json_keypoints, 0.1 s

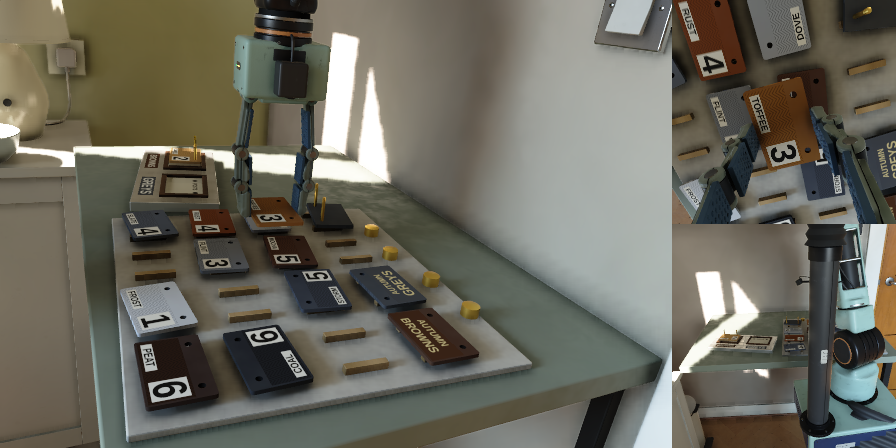R 472 -9 92, 0 0 -100, 99 -16 0, 55. Base. Camera 195 -588 319, 50 78 -37, 86 -50 11
{"arm": {"points": [471.6, -9.0, 211.7, 434.7, -3.4, 91.7, 508.5, -15.6, 91.7]}, "base": [0.0, 0.0, 0.000]}

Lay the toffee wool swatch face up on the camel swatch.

{"arm": {"points": [472.9, 42.2, 211.7, 438.5, 49.0, 91.8, 506.5, 36.5, 91.6]}}
